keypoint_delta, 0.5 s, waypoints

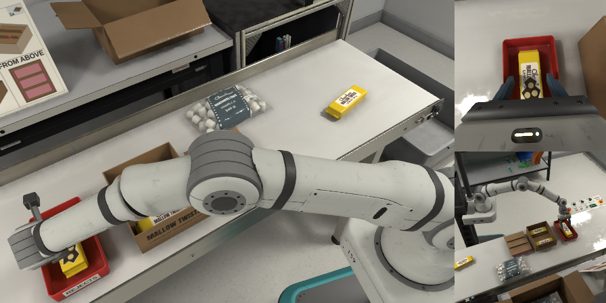R -426 725 381, -30 82 49, 85 -1 53, 68. Base. Camera 784, -4 75 66, 100 5 0

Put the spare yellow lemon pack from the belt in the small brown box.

R569435563499507486487482522 B500500501
